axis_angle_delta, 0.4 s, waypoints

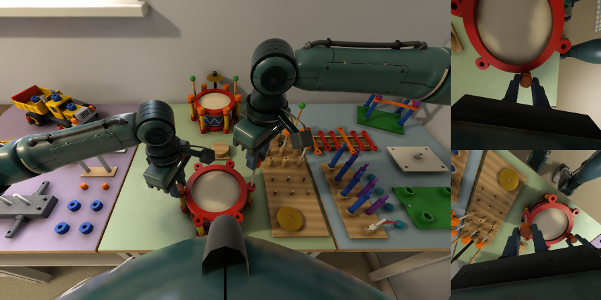R 388 -68 203, 1 0 -100, -72 69 -1, 24. L 371 117 114, 1 -1 -100, -94 34 -1, 24. Base. Head 0 48. Camera 108 0 545, 67 0 -74, 0 -100 0

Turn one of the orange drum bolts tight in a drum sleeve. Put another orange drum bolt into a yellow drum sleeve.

right position: 0.0 0.0 -5.0; rotation: -0.01 -0.03 1.00 6.8; gripper: 1.6
left position: 0.0 0.0 0.0; rotation: -0.19 -0.15 -0.97 0.9; gripper: 1.5
base: 0.0 0.0 0.0
head: 0.2 -0.5
